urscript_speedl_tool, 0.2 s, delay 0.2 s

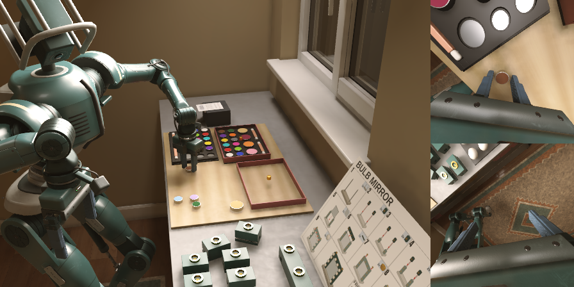R -294 559 681, 0 100 0, -21 0 -98, 110. L -125 849 1394, -1 100 1, 79 1 -62, 37. Base. Camera 878, -2 48 88, 100 3 0

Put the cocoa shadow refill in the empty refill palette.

speedl(in_tool([0.000, 0.000, 0.000, 0.00, 0.00, 0.00]), a=5) # right
rq_move(0) # right
speedl(in_tool([0.000, -0.001, -0.012, 0.00, 0.00, 0.00]), a=5) # left
rq_move(197) # left
set_base([0.000, 0.000, 0.00])
